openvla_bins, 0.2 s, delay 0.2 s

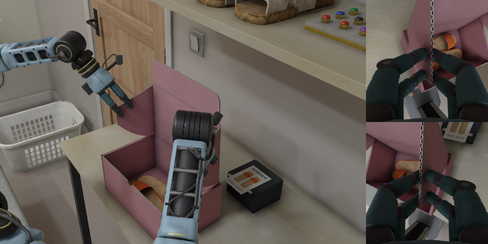R 28 91 955, 5 35 93, 80 55 -25, 0, tips 19 -8 131, 19 5 130, -19 4 129, -19 -8 132. L -167 -39 1163, 59 72 35, 32 19 -93, 0, tips 18 7 130, 19 -6 130, -19 -7 129, -19 5 131. Base. Camera 1741, 0 -85 -53

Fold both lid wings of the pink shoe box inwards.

118 141 130 146 141 114 0 128 128 128 128 129 128 128 128 128 128 128 128 120 143 128 144 138 108 0 128 128 128 128 128 128 128 128 128 128 128 128 128 128 128
